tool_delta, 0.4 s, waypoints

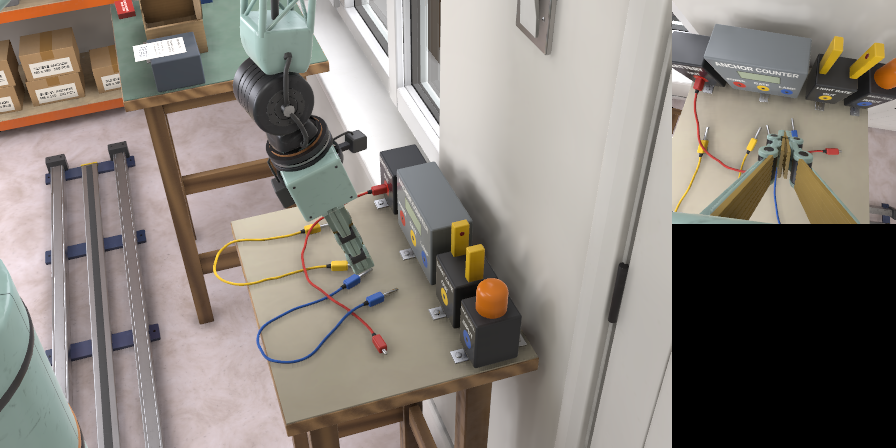R -26 880 953, 28 96 8, 28 0 -96, 0. Camera 1758, -5 65 76, 100 7 0

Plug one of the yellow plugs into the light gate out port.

R486475482497500512536
